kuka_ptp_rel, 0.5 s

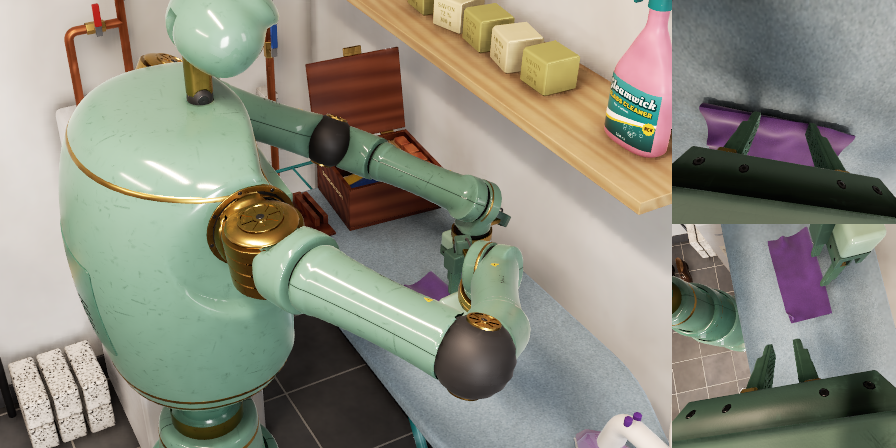R joints 101 70 -116 127 -104 57 -57, 368 -219 1008, 9 43 -90, 99 5 12, 26. L joints 66 -4 -78 60 93 -105 100, 483 -50 907, 0 -2 -100, 10 -99 2, 64. Torso joints 403. Base. Camera -268 -1173 2016, 33 75 -58, 91 -41 -1

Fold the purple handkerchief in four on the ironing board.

L: PTP_REL {A1 -0.62, A2 -0.35, A3 -0.15, A4 -1.11, A5 -1.02, A6 1.15, A7 -1.09}
